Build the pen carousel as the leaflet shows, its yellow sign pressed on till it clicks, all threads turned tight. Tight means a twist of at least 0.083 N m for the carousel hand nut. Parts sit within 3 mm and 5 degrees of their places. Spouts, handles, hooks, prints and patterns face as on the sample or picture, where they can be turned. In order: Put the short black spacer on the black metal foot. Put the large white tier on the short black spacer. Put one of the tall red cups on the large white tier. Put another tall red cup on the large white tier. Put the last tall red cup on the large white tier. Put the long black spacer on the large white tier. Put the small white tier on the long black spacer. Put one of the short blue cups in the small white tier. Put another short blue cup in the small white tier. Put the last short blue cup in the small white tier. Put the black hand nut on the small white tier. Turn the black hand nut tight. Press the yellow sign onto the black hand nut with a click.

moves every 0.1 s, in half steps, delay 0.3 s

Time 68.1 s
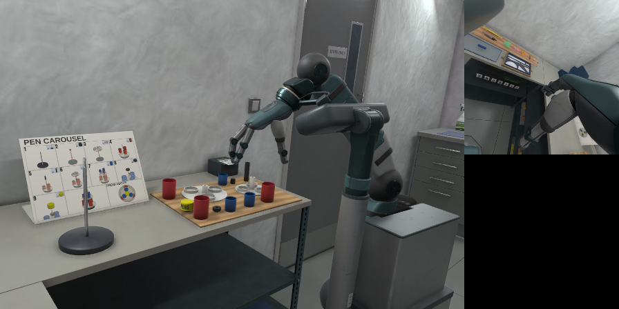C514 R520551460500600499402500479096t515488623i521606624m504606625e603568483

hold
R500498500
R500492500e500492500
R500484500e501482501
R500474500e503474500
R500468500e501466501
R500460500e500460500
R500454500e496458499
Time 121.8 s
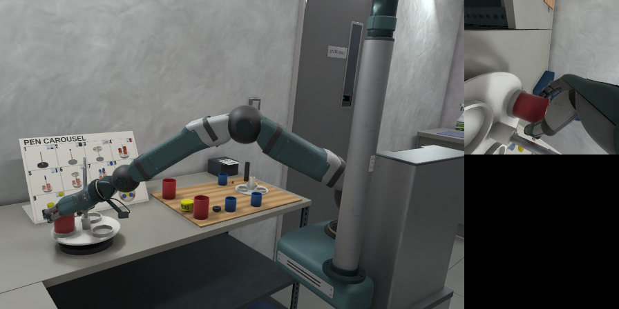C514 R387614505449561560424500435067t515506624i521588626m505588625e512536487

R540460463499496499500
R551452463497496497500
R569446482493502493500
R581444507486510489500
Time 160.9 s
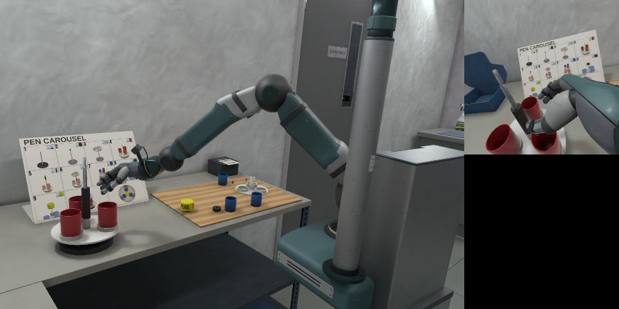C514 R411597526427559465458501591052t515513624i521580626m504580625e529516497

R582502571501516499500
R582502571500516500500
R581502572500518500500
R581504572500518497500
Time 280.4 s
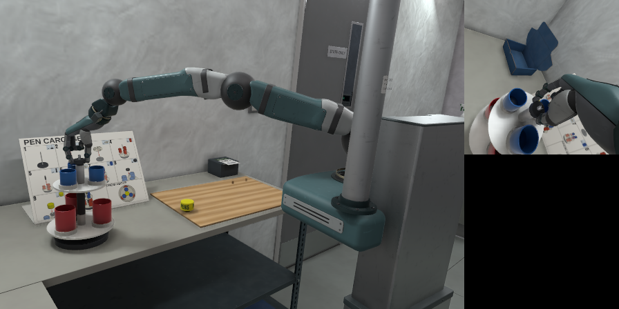C514 R392576523500600500403500524007t501531624i529562625m507544570e506516499

Rt513514496i494488496
Ri496487496
Rt504500499i496501500
Rt502498499i498503500
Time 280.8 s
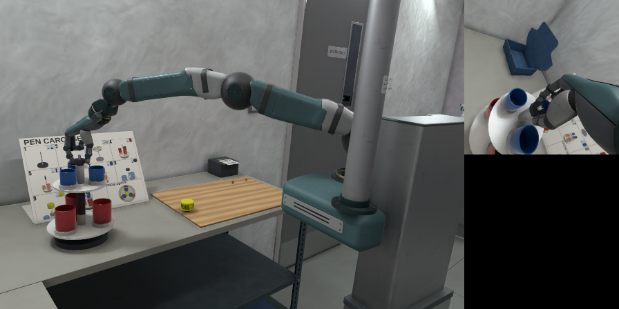C514 R392576523500600500403500524014t509527625i520567625m507544570e506516499

Rt501497499i499504500
Rt499498500i503503500
Rt492500500i509501500
Rt485504500i514496500
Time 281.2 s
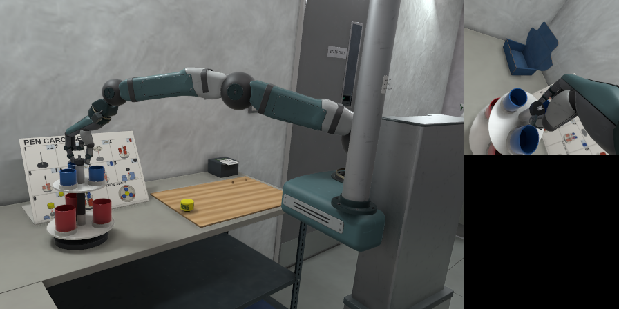C514 R392576523500600500403500524019t514524624i515570625m507544570e506516499

Rt484508500i515492500
Rt490509500i509492500
Rt500511500i501490499
Rt508513499i494488497
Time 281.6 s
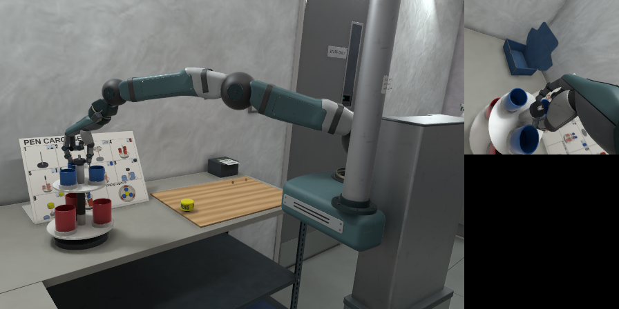C514 R392576523500600500403500524018t503524624i527570626m507544570e506516499

Rt511514498i492486495
Rt512509499i493490496
Rt513508499
Rt513508499i493490497
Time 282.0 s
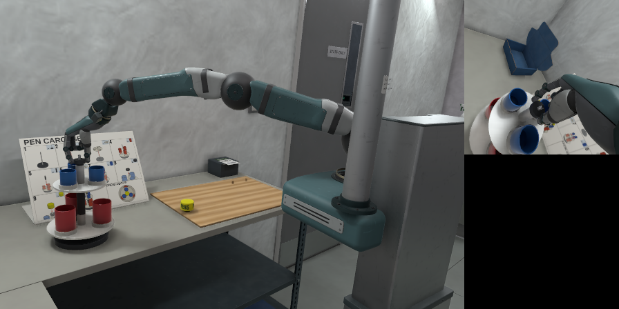C514 R392576523500600500403500524004t498534624i531561625m507544570e506516499

Rt514510498i493490496
Rt514511497i493490496
Rt514512496i493489495
Rt513513496i493488496
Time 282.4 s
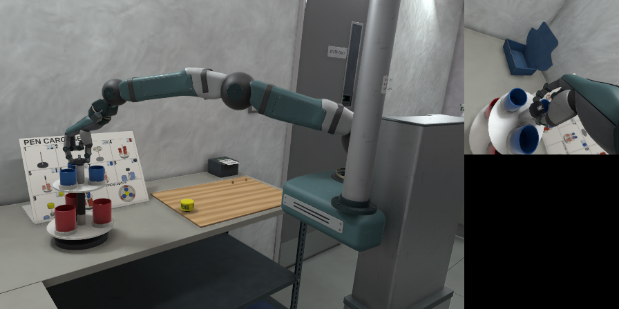C514 R392576523500600500403500524009t502530625i528563626m507544570e506516499

Rt513514496i494487496
hold
Rt506500500i497502500
Rt504497500i498505500
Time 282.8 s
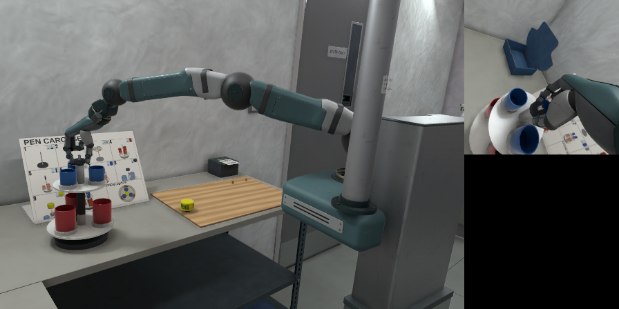C514 R392576523500600500403500524015t508526624i519567625m507544570e506516499

Rt503497500i500505500
Rt495498499i505502499
Rt488502500i512498500
Rt484507500i516494500
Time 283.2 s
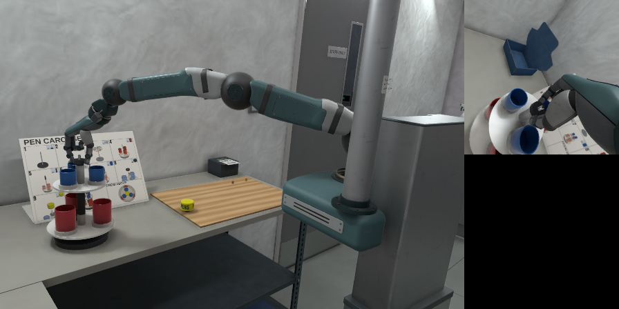C514 R392576523500600500403500524019t514524625i515571625m507544570e506516499

Rt487508500i513492500
Rt495510499i504491499
Rt505512499i496488498
Rt511514499i492486497
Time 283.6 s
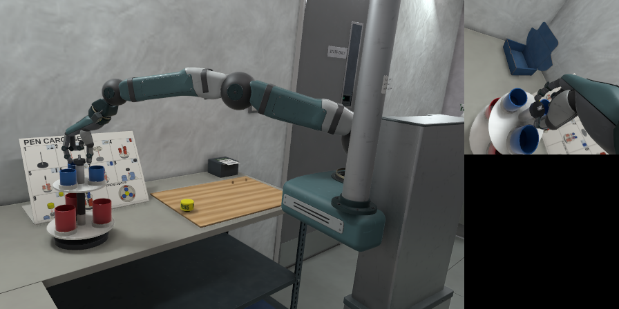C514 R392576523500600500403500524016t500526625i530568625m507544570e506516499

Rt512509500i493489497
Rt512508500i494490497
Rt512508499i493490496
Rt513509498i493490496
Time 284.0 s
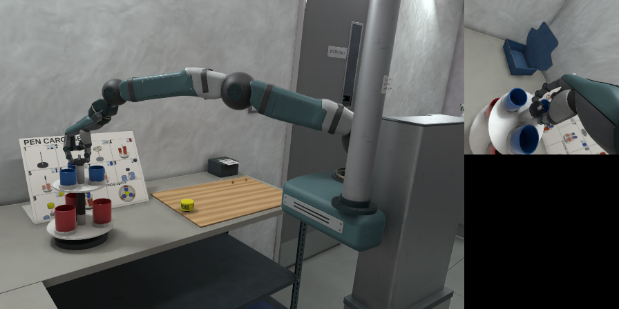C514 R392576523500600500403500524005t499533624i530561625m507544570e506516499

Rt515509497i493491495
Rt516510497i493490496
Rt517510497i492490496
Rt518511497
Rt519512498i494490497
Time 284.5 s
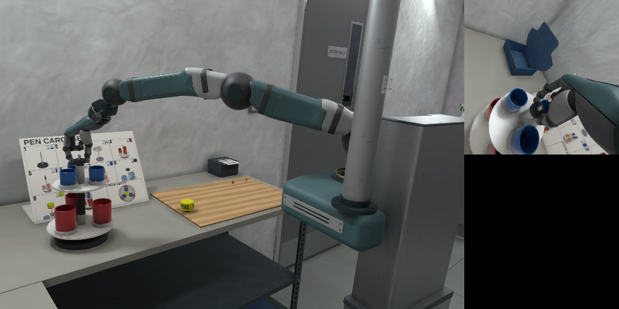C514 R392576523500600500403500524007t500531624i526563625m507544570e506516499

Rt516512498
Rt516505500i497497499
Rt515496502i497505500
R506498511t515494502i497508500
